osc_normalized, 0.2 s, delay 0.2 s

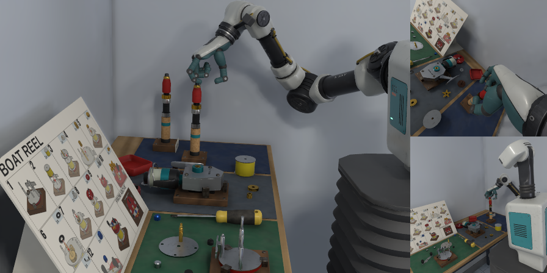R 489 -335 1037, -5 20 -98, 96 27 1, 21, tips 17 22 107, 17 73 108, 6 44 74, -10 40 66, -21 39 59. Base. Camera 563 1038 1334, -5 -95 -31, -100 4 4

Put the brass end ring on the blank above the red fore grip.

[-0.074, 0.063, 0.092, 0.003, -0.003, -0.170, 0.56, 0.000, 0.000, 0.000, 0.000, 0.000, 0.000, 0.000, 0.000, 0.000, 0.000, 0.000, 0.000, 0.000, 0.000, 0.000, 0.000, 0.000, 0.000]
